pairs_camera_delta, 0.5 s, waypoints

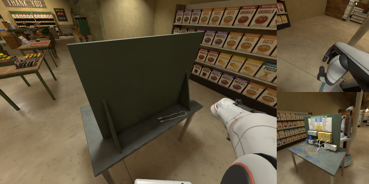R 531 288 524, 28 62 73, 59 48 -64, 11, tips 25 44 154, 25 90 156, 9 62 105, -14 57 93, -30 55 84. Base. Camera 1584, 0 -81 -59

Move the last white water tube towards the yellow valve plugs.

position x=-24 y=-50 z=+182 rotation rx=+1.0 ry=-11.2 rz=-9.2 grip=-1 thumb thumb_x=-1 thumb_y=+0 thumb_z=+0 index index_x=+0 index_y=+0 index_z=-1 middle middle_x=+0 middle_y=+0 middle_z=+0 ring ring_x=+0 ring_y=+0 ring_z=-1 little little_x=+0 little_y=+0 little_z=+0 | base forward=+0 left=+0 turn_left=+0.0
